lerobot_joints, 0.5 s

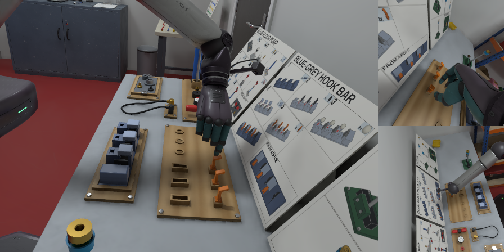R joints -29 51 -2 72 -37 71 120, 604 157 76, 0 0 -100, 25 -97 0, 13, tips 15 27 124, 15 67 125, 6 44 74, -10 40 66, -22 39 60. Torso joints 628. Camera 626 -427 424, -14 87 -47, 97 21 10
{"j1.pos": -28.9, "j2.pos": 50.9, "j3.pos": -2.1, "j4.pos": 72.4, "j5.pos": -36.7, "j6.pos": 70.7, "j7.pos": 120.0, "grip.pos": 14, "thumb_x.pos": 14.7, "thumb_y.pos": 26.9, "thumb_z.pos": 124.1, "index_x.pos": 15.1, "index_y.pos": 66.7, "index_z.pos": 125.4, "middle_x.pos": 6.1, "middle_y.pos": 43.6, "middle_z.pos": 74.3, "ring_x.pos": -9.7, "ring_y.pos": 40.1, "ring_z.pos": 66.3, "little_x.pos": -21.6, "little_y.pos": 39.4, "little_z.pos": 60.1, "t1.pos": 628.3}

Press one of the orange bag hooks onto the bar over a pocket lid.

{"j1.pos": -28.4, "j2.pos": 52.5, "j3.pos": -1.3, "j4.pos": 71.5, "j5.pos": -37.2, "j6.pos": 70.7, "j7.pos": 121.2, "grip.pos": 14, "thumb_x.pos": 14.4, "thumb_y.pos": 26.5, "thumb_z.pos": 124.5, "index_x.pos": 14.8, "index_y.pos": 67.1, "index_z.pos": 125.5, "middle_x.pos": 6.0, "middle_y.pos": 43.5, "middle_z.pos": 74.3, "ring_x.pos": -9.8, "ring_y.pos": 40.2, "ring_z.pos": 65.6, "little_x.pos": -21.5, "little_y.pos": 39.4, "little_z.pos": 60.2, "t1.pos": 628.0}
